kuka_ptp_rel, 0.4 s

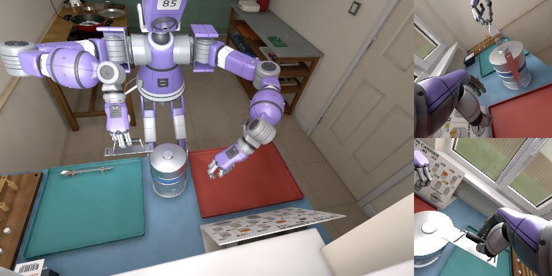R joints 137 57 -98 132 67 -80 78, 461 -156 309, 0 0 -100, 100 -1 0, 11, tips 15 33 124, 24 58 126, 6 59 125, -10 42 56. L joints 119 45 -99 76 124 -60 -57, 576 167 219, 0 0 -100, -21 98 0, 54, tips 15 -12 124, 24 -81 125, 6 -81 126, -10 -40 66. Torso joints 419. Base. Camera 990 -51 879, -65 22 -73, 22 97 10

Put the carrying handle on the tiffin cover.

R: PTP_REL {A1 -0.01, A2 -19.06, A3 0.78, A4 -5.80, A5 0.84, A6 -4.18, A7 12.85}
R: GRIP(0.0)
L: PTP_REL {A1 -2.26, A2 -3.55, A3 1.79, A4 -11.25, A5 3.14, A6 -8.05, A7 -13.17}
L: GRIP(54.0)
